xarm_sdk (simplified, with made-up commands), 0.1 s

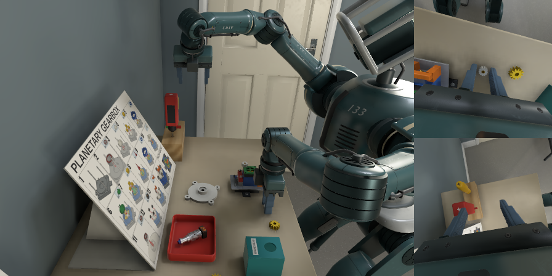R 526 -198 285, -5 -50 -87, -100 8 1, 70. L 332 97 14, -1 0 -100, 11 99 0, 28. Base. Camera 577 743 576, -9 -88 -47, -100 9 3
right.set_servo_cartesian([526.3, -198.0, 285.1, 179.2, -29.9, -94.2])
right.set_gripper_position(539)
left.set_servo_cartesian([331.6, 96.6, 14.4, 179.8, -0.3, 174.0])
left.set_gripper_position(213)
base.move(0.0, 0.0, 0.0)

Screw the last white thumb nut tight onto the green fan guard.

left.set_gripper_position(112)
